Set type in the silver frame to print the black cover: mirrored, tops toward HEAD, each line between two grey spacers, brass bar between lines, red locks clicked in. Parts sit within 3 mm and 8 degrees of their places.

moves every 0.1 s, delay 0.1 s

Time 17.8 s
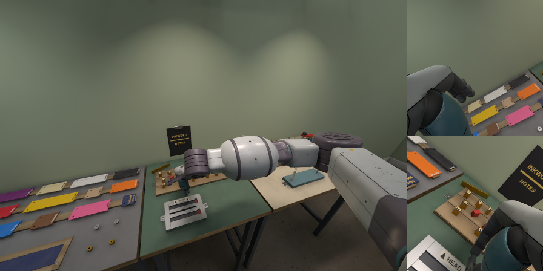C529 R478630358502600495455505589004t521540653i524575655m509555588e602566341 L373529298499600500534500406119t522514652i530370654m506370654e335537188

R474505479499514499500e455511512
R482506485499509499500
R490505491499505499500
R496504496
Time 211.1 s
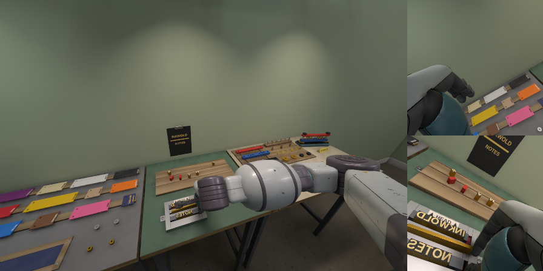C529 R497638345500600500488500599004t522540653i524576654m509554593e616580329 L373530298499600500534500406119t522514652i530370654m506370654e335537188

R496500499i500500501
R498500499
hold
hold
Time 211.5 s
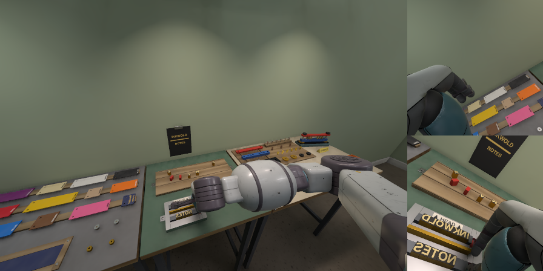C529 R495638344500600500488500599005t521540653i524576655m509554593e613581330 L373529298499600500534500406119t522514652i530370654m506370654e335537188

R499501500
Ri500501499
R501500500t501495500i500505499
R503498501t501490501i499510499
R503495501t501489501i499511500
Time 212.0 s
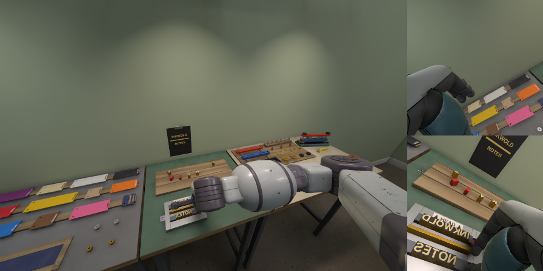C529 R495638344500600500488500599006t521540653i524577655m509554593e613581330 L373529298499600500534500406119t522514652i530370654m506370654e335537188

R502492501t500494500i499505500
R500487502t500499499i499500500
R498484504i500498500
R493485512500501500500e493493507
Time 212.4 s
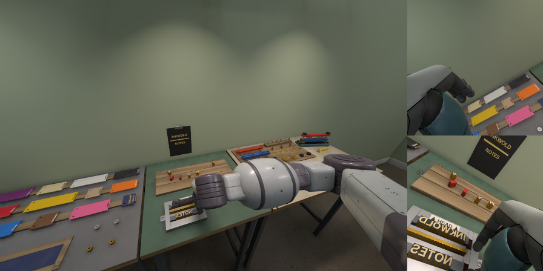C529 R496635345499600500488500599019t522530653i522586654m509554593e614580330 L373529298499600500534500406119t522514652i530370654m506370654e335537188

R487490522500502500500e487493510
R481495533501503500500e480497512
R476498540501504500500e475500513
R475500543501504500500e473502513
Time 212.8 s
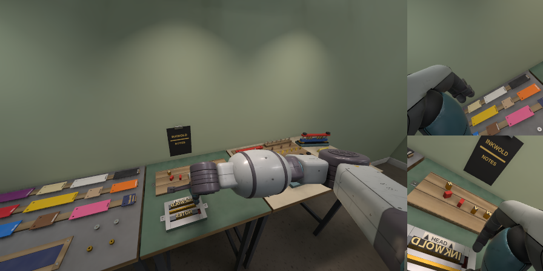C529 R491630353499600500490500600018t522531653i523585655m509554593e609577334 L373529298499600500534500406119t522514652i530370654m506370654e335537189

R474500544502504501500e472501512
R474501544502505501500e471502512
R474501544502505501500e470502511
R475504542502504500500e471503510
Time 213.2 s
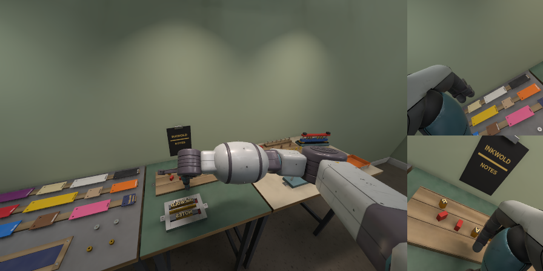C529 R480630371499600501497499600018t522531653i523585655m509554593e598578340 L373529298499600500534500406119t522514652i530370654m506370654e335537188

R477505540503504500500e473503508
R482506532e477503506
R487505523502502501500e484502504
R493504512
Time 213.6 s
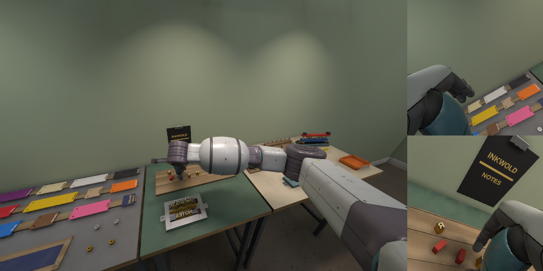C529 R471632388500600503502497600018t522531653i523585655m509554593e586579343 L373529298499600500534500406119t522514652i530370654m506370654e335537188

R498502505
hold
hold
hold
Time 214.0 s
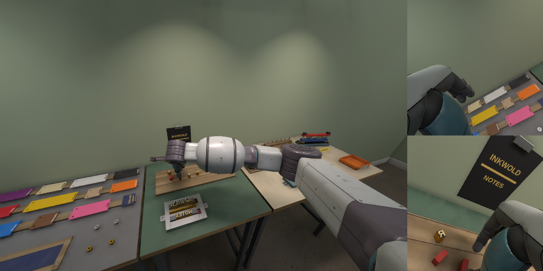C529 R470633391499600504503496600018t522531653i523585655m509554593e584579344 L373529298499600500534500406119t522514652i530370654m506370654e335537188

R500504499
R500507499500501500500
R500510500
R500511500
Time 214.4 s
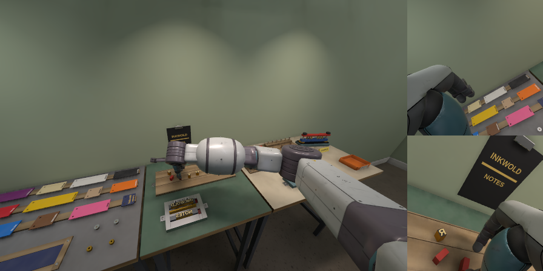C529 R470634391499600504504496600018t522531653i523585655m509554593e584580344 L373529298499600500534500406119t522514652i530370654m506370654e335537188

R501512500
R500511500
R500508500
R500505500
